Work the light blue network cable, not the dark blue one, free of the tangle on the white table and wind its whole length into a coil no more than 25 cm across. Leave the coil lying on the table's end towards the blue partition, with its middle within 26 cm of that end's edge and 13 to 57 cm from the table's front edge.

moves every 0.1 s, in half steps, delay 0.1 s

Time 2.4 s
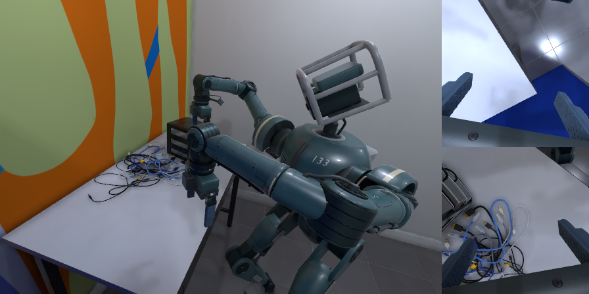C526 R486591474500600499548500412110e539549526 L496605365500600500547500412110e554557318

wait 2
R499502504500498500500
R500508508500496500500
R499514515500494500500
R498520519500492500500
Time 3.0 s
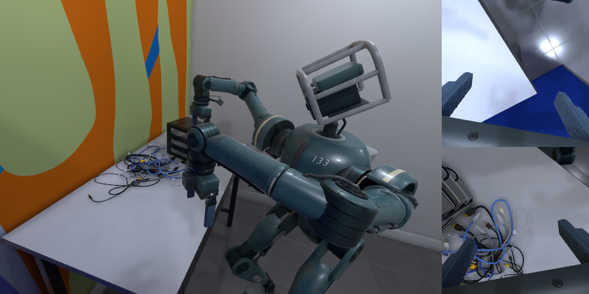C526 R486592475500600499549500413110e540550526 L496605365500600500547500412110e554557318

R499524523500490500500e509522512
R500530525500488500500e509528514
R500536525498484500500e512532516
R500540525498480500500e512536516
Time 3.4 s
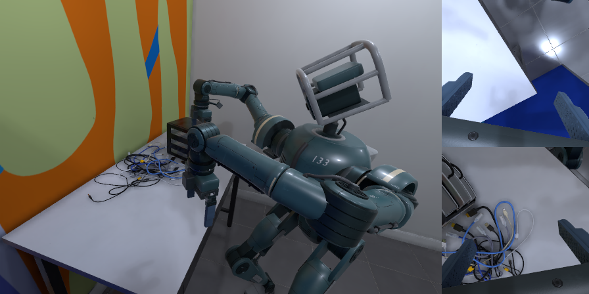C526 R486598480500600499556499417110e542554529 L496605365500600500547500412110e554556318

R501544522500476500500e508540515
R500548518500474500500e505542513
R501552512500472498500e503542512
R502552508500468498500e498544509
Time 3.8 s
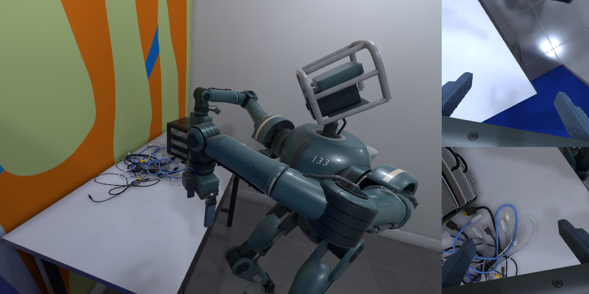C526 R486607485500600498569499428110e544562532 L496605365500600500547500412110e554556318

R500552502500466500500e496546507
R500550498500466500500e495540505
R500548492500466500500e490540502
R500546490500464500500e490536500
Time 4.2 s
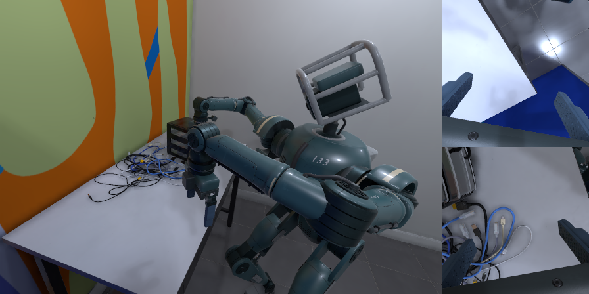C526 R486618485501600498585498447110e543571533 L496605365500600500547500412110e554556318

R499540488500464500500e488536501
R499536486502468500500e485530499
R496530484502470501500e485522497
R499528486502472501500e489520496 Le498504500
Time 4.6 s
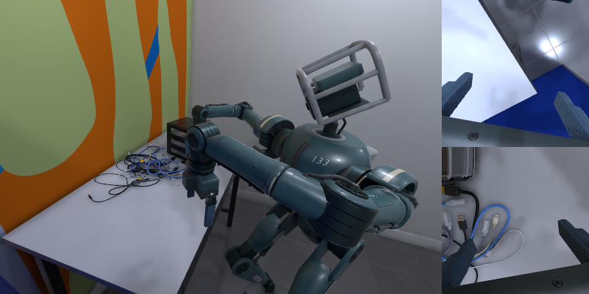C526 R485627482501600499595498470110e540578533 L496605365500600500547500412110e554556318

R499522488500476502500e493516497
R498516490500482502500e493512497 Le500502498
R501512494502486500500e493510497
R499506494500490500500e496504499
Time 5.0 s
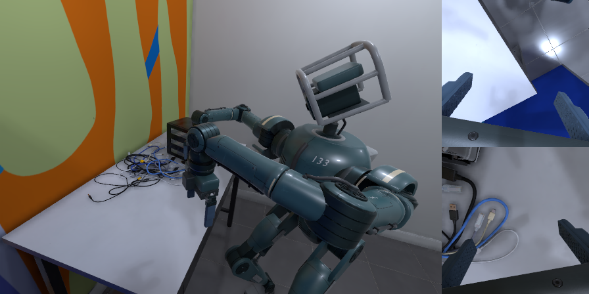C526 R485631480500600500599500485110e538582532 L496605365500600500547500412110e554557318

Re500502500
hold
hold
R500500500500500500460 L502500500
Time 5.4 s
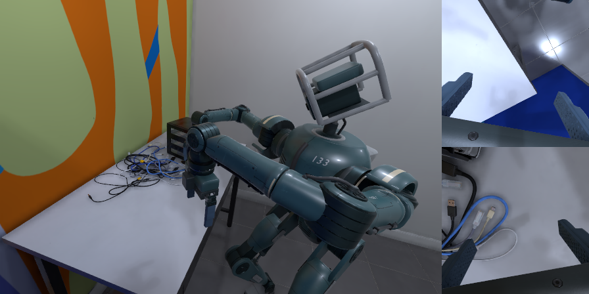C526 R485632479500600500599500489110e538583532 L496605365500600500547500412110e554557318

R499504502500500500460 L511498493
R497510505500500500460 L523496486
R496516509500500500460 L544492475
R495522514500500500460 L560490467e546484450
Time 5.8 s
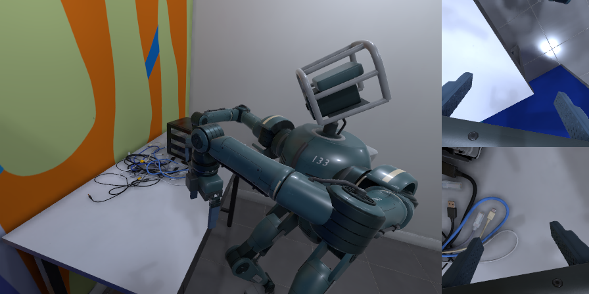C526 R484633480500600500599500489085e538583532 L499604364500600500547500412110e556557316

R494526518500500500460 L576486457e560486439
R492530518500500500460 L584486454e567490437
R492532516500500502460 L587486451e572498438
R493532514 L587486451e575500443
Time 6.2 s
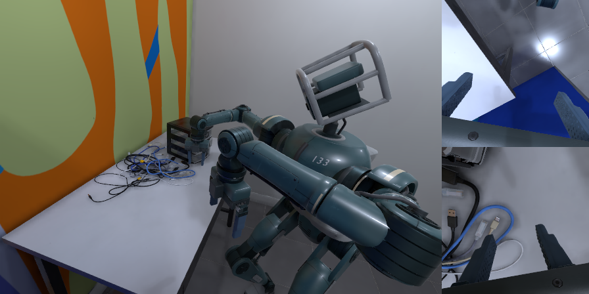C526 R483639483500600500599500489049e539582533 L515601355500600500547500412110e567555304

R496530509 L582486454
R499526502 L571488461
R500518500 L551490472
R500512500 L534494480
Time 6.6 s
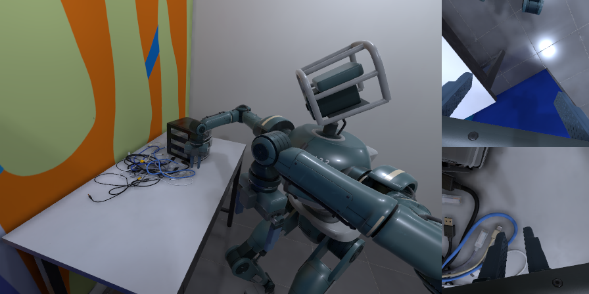C526 R482645485500600500599500489023e540582533 L531599346500600501547501412110e582555293

L516496490
hold
L500500500
hold
R500500500
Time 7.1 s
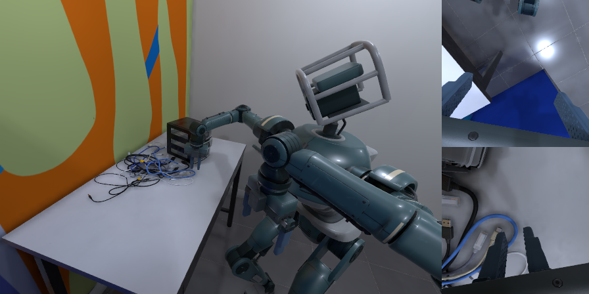C526 R482646485500600500599500489023e540582533 L534598344500600500547500412110e587555291

R498504500
R499510502
R499512502
R500512500
R500512500
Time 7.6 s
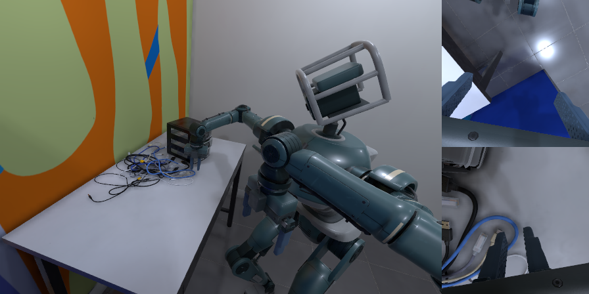C526 R482648485500600500599500489023e539582533 L534598344501600500547500412110e587556291

R500512500
R500510500
R500510500
R500512500
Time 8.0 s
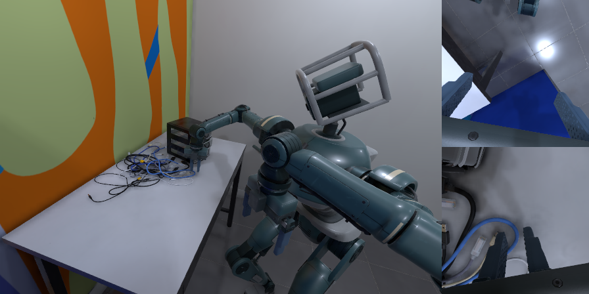C526 R482650485499600500599500489023e539582533 L534598344501600501547500412110e587556291

R500512500
R500512500
R500512500
R500512500
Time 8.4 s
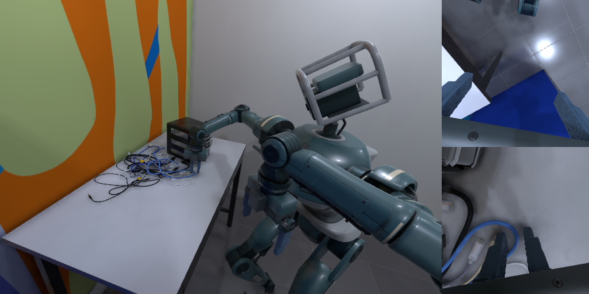C526 R482652485500600500599500489023e538582532 L534598344501600501547500412110e587556291

R500512500
R500512498
R500500500
hold
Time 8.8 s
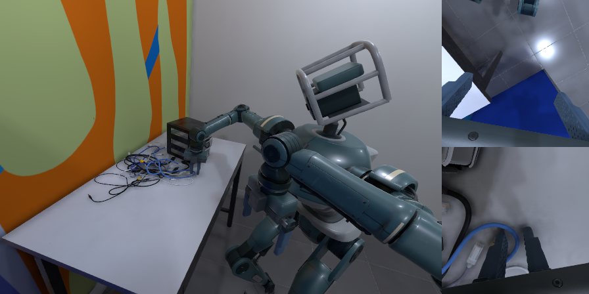C526 R482654485499600500599501488023e538582532 L534598344500600501547500412110e587555291

hold
hold
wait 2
R502500500500500498477
hold
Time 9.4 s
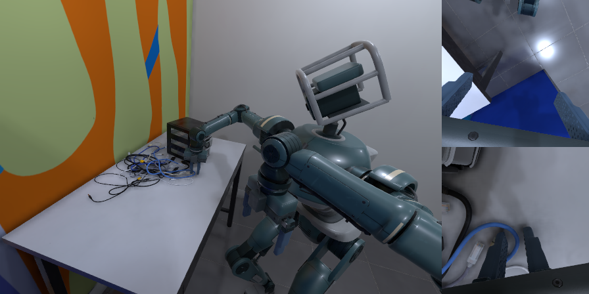C526 R482654485499600500599501489023e538582532 L534598344501600501547500412110e587556291

R500502500
hold
hold
hold
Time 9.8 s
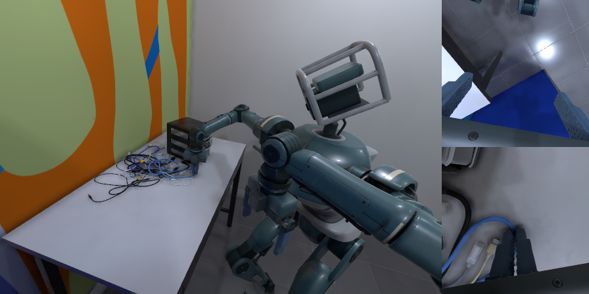C526 R482654485500600500599500489005e538582532 L534598344500600501547500412110e587556291

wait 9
R504488489500502500505
R507476476
R510468455502508501500
R512466438502514501500
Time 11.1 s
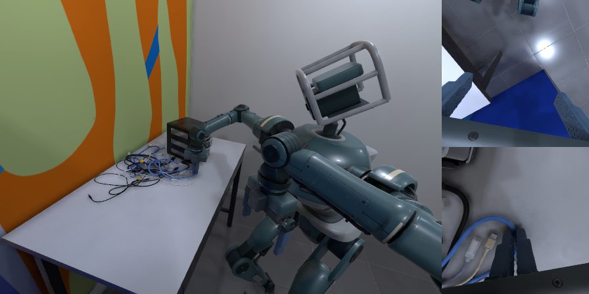C526 R483651483500600500599500488006e538582532 L534598344501600500547500412110e587556291

R513474425500520500500
R512484419498524500500
R509490418500526500500
R505490417500526500500
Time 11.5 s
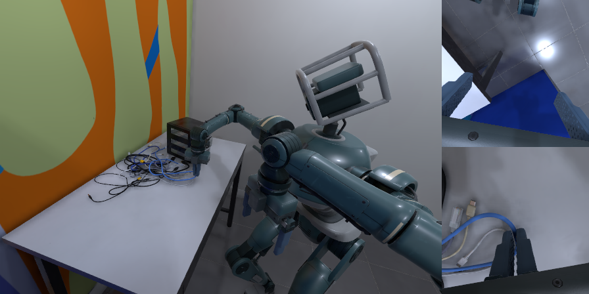C526 R485646468499600501597501475006e529582529 L534598344501600500547500412110e587556291

R497490418500528498500
R487488419498528500500
R481486420498526500500
R477484421498526500500e433492442
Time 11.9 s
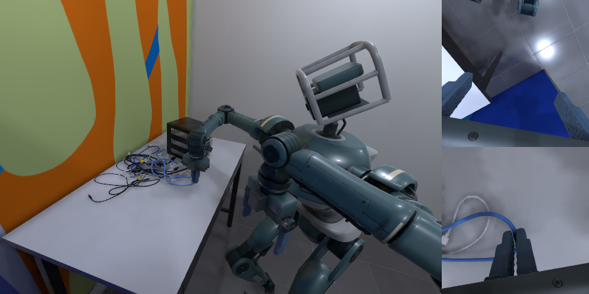C526 R485644451500600501590501456006e514582519 L534598344501600500547500412110e587556291

R475482422500526500500e437490435
R476480423500524500500e445488433
R475468438500522500500e459484446
R473450457498518500500e472484457
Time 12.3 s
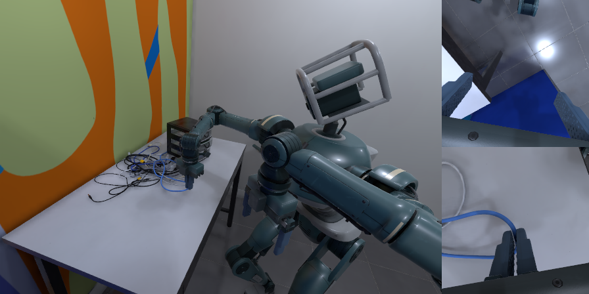C526 R480640435500600501580500441006e501580506 L534598344501600500547500412110e587555291

R474428488499512502500e493480487
R477412514
R475392533
R472378539
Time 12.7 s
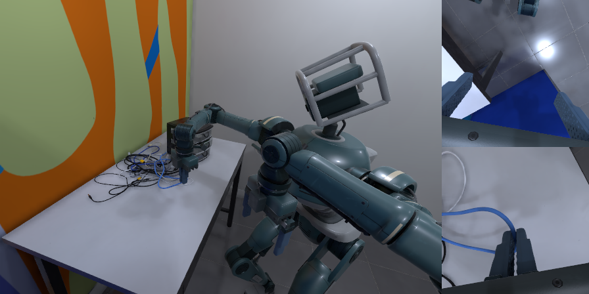C526 R475626431499600500575501433006e498576502 L534598344501600501547500412110e587556291

R469372542502500501500
R469372544505500505500
R468372547511498512500e505450495
R468372549515496521500e513430495
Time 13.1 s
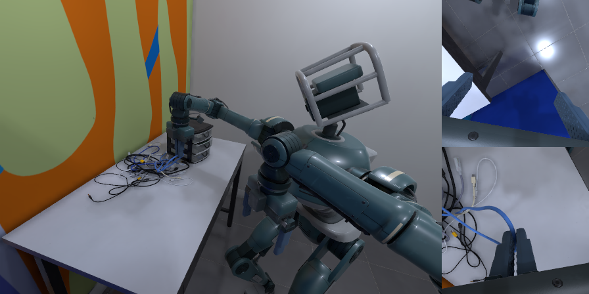C526 R469600439498600501575502434005e500570503 L534598344501600501547500412110e587556291

R468378549516496525500e527414500
R470386546516498525500e537410500
R468384547518498525500e542408494
R468376549519498526500e545410489
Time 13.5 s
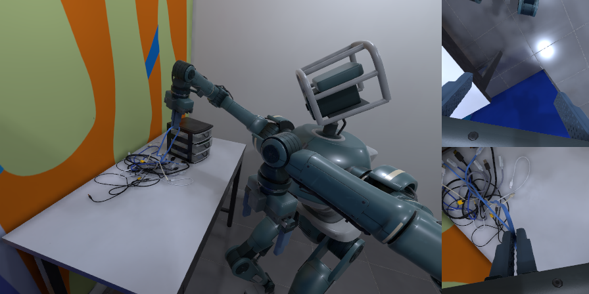C526 R462575449483598511575520437005e504553502 L534598344501600500547500412110e587556291

R467368551519498528500e548416485
R465366553519496528500e542428480
R471364542519494528500e536436469
R479358525519492528500e532438460
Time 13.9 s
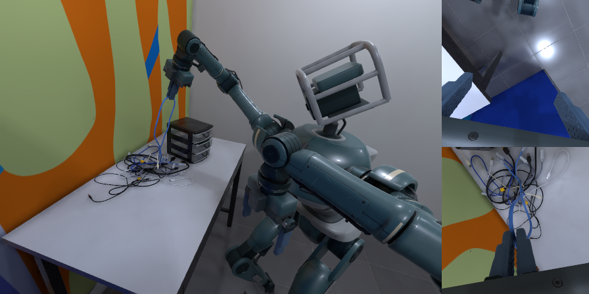C526 R455548460464591523570542442005e514536499 L534598344501600500547500412110e587556291

R486354509521490530500
R490354502521490530500
R492368500519490526500
R494384499516492523500
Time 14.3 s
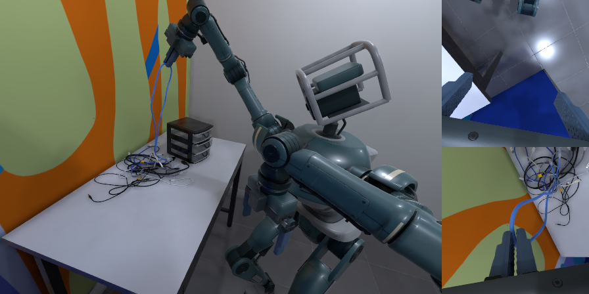C526 R452518464446578532563563454005e520524490 L534598344501600500547500412110e587555291

R494410499515494519500
R496436499511496514500
R496464501
Re508494492
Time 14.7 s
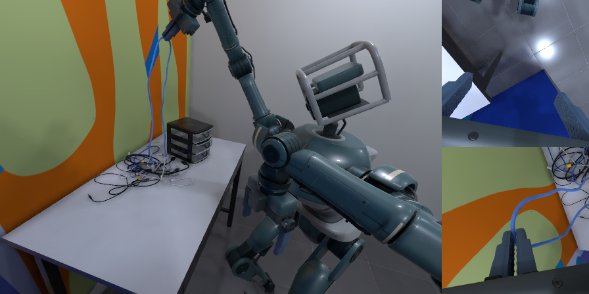C526 R451498464435567536556575463005e523517480 L534598344501600500547500412110e587556291

R498500500500500502500
hold
hold
hold
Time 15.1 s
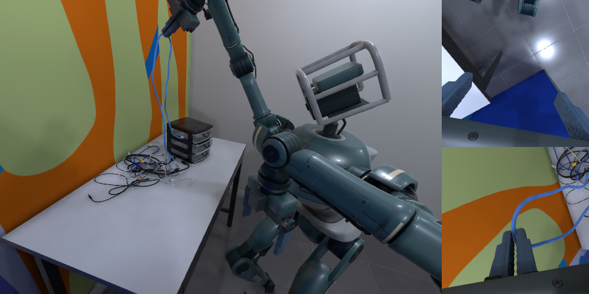C526 R451497464433565536555576464005e524517479 L534598344501600500547500412110e587555291

hold
hold
hold
hold
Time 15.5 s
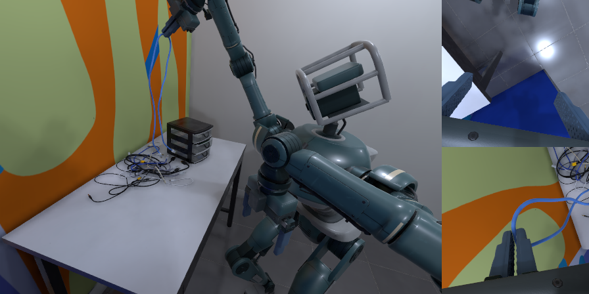C526 R451497464433565536555576464005e524517479 L534598344501600501547500412110e587556291

hold
hold
hold
hold
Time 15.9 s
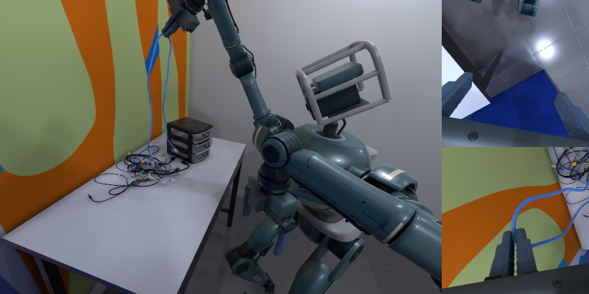C526 R451497464433565536555576464005e524517479 L534598344501600501547500412110e587556291

hold
hold
hold
hold
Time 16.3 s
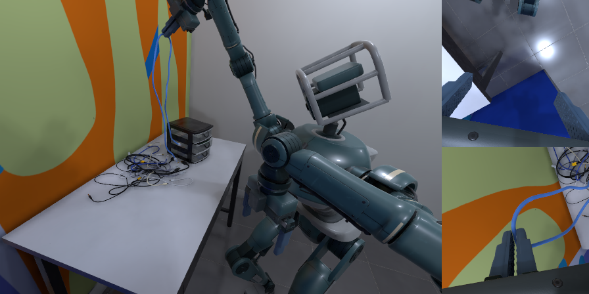C526 R451497464433565536555576464005e524517479 L534598344501600501547500412110e587556291

hold
hold
hold
hold
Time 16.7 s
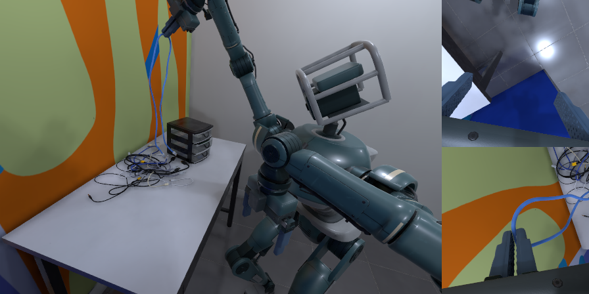C526 R451497464433565536555576464005e524517479 L534598344501600500547500412110e587555291

hold
hold
hold
hold
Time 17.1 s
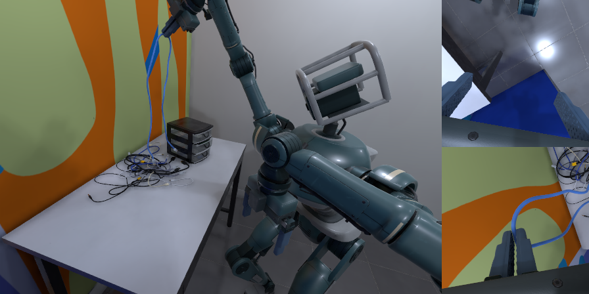C526 R451497464433565536555576464005e524517479 L534598344501600500547500412110e587555291

hold
hold
hold
hold
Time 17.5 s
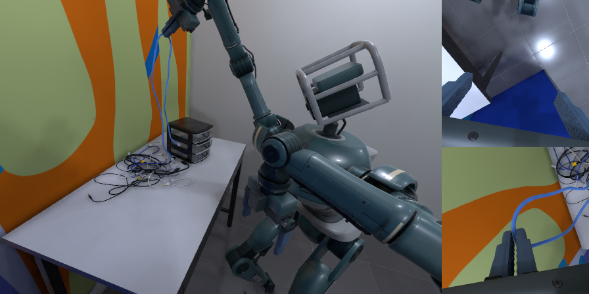C526 R451497464433565536555576464005e524517479 L534598344501600500547500412110e587555291

hold
hold
hold
hold
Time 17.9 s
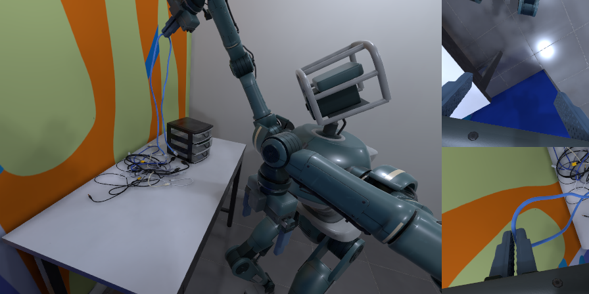C526 R451497464433565536555576464005e524517479 L534598344501600500547500412110e587555291

hold
hold
hold
hold
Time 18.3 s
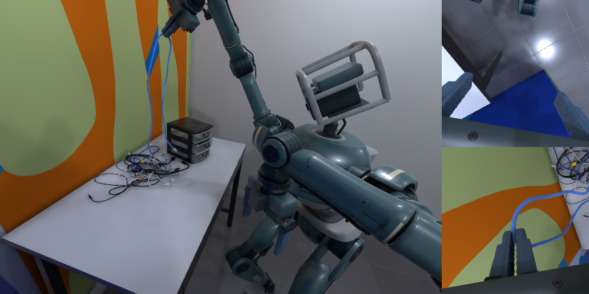C526 R451497464433565536555576464005e524517479 L534598344501600500547500412110e587555291

hold
hold
hold
hold
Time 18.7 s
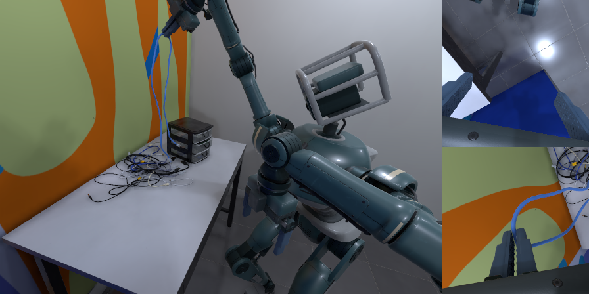C526 R451497464433565536555576464005e524517479 L534598344501600500547500412110e587555291

hold
hold
hold
hold
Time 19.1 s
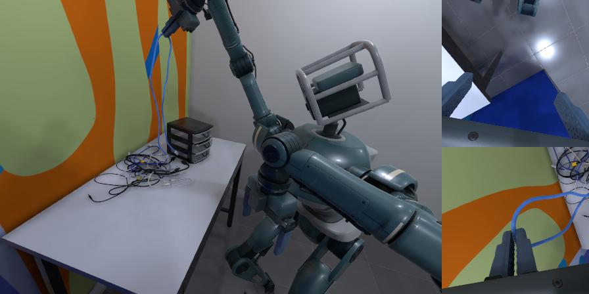C526 R451497464433565536555576464005e524517479 L534598344501600500547500412110e587555291

hold
hold
hold
hold
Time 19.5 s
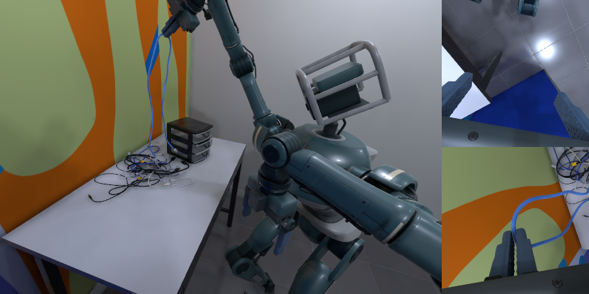C526 R451497464433565536555576464005e524517479 L534598344501600500547500412110e587555291

hold
hold
hold
hold
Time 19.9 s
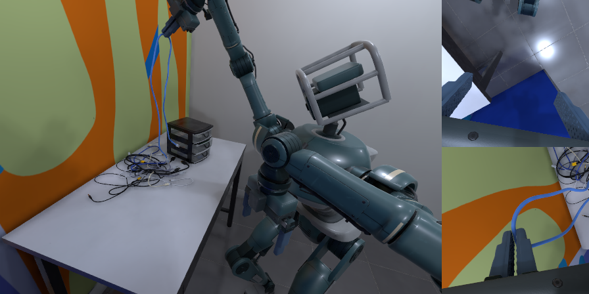C526 R451497464433565536555576464005e524517479 L534598344501600500547500412110e587555291

hold
hold
hold
hold
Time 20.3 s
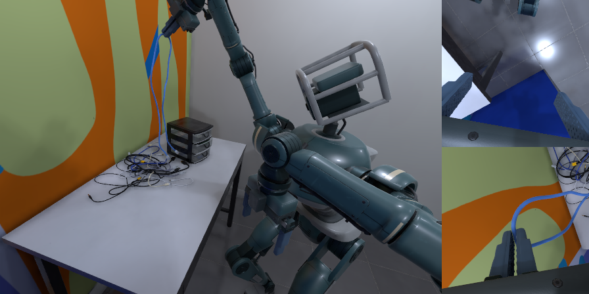C526 R451497464433565536555576464005e524517479 L534598344501600500547500412110e587555291

hold
hold
hold
hold
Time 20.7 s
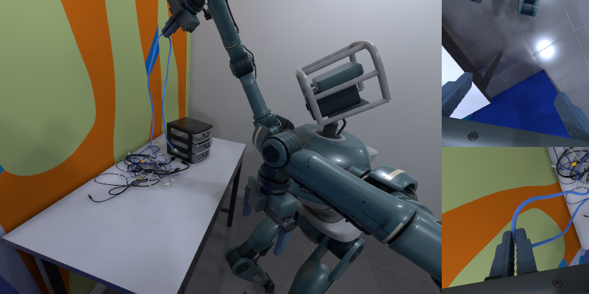C526 R451497464433565536555576464005e524517479 L534598344501600500547500412110e587555291

hold
hold
hold
hold
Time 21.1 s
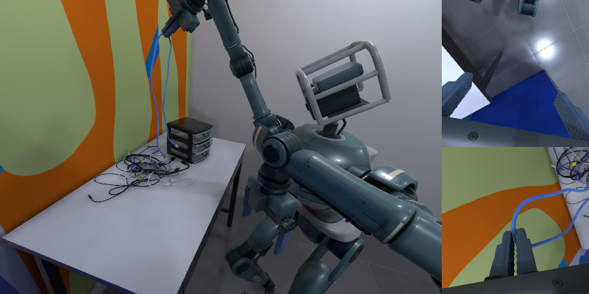C526 R451497464433565536555576464005e524517479 L534598344501600500547500412110e587555291

hold
hold
hold
hold
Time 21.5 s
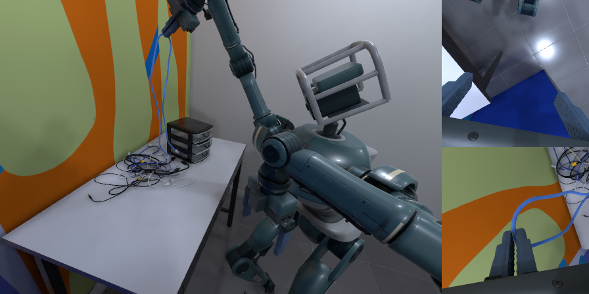C526 R451497464433565536555576464005e524517479 L534598344501600500547500412110e587555291

hold
hold
hold
hold
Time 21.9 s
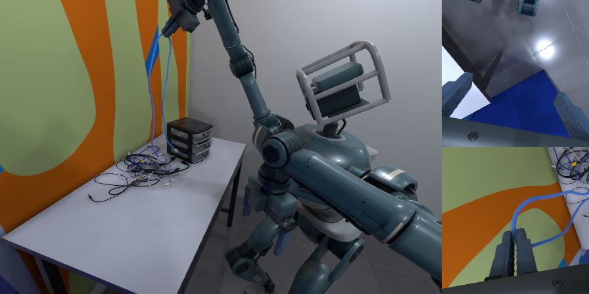C526 R451497464433565536555576464005e524517479 L534598344501600500547500412110e587555291

hold
hold
hold
hold
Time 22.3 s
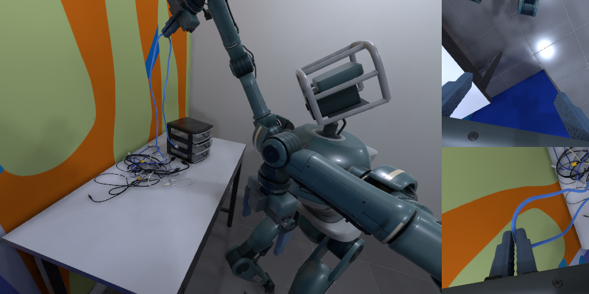C526 R451497464433565536555576464005e524517479 L534598344501600500547500412110e587555291

hold
hold
hold
hold
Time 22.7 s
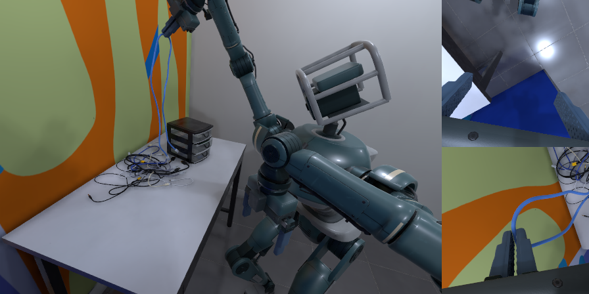C526 R451497464433565536555576464005e524517479 L534598344501600500547500412110e587555291

hold
hold
hold
hold
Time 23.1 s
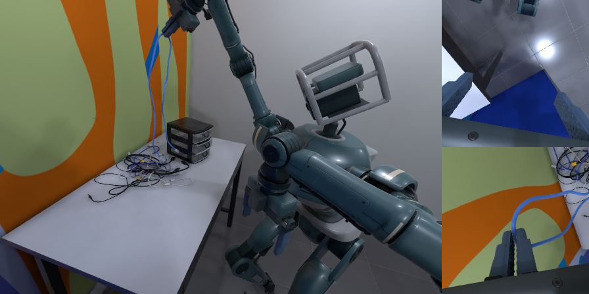C526 R451497464433565536555576464005e524517479 L534598344501600500547500412110e587555291

hold
hold
hold
hold
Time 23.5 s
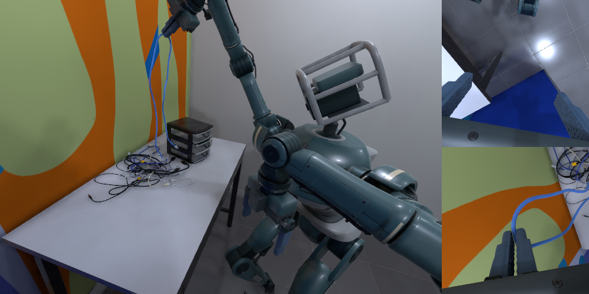C526 R451497464433565536555576464005e524517479 L534598344501600500547500412110e587555291

hold
R509504486497498497507
R517510467492496494500
R526516447487494489500
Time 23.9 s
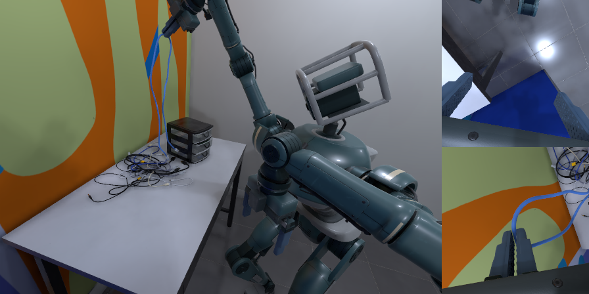C526 R451497463434566535555575464006e524517479 L534598344501600500547500412110e587555291

R533522433482492486500
R538526425480490484500e503494485
R537532423480490484500e508494490
R535542430480492484500e504498499
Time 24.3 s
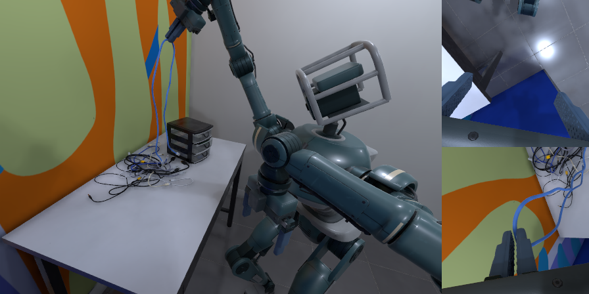C526 R458501450439575524564565459006e523516476 L534598344501600500547500412110e587555291

R529556438484496483500e494506508
R523568449488498484500e485512516
R518576455492500483500e479516517
R515584458492504483500e475520516
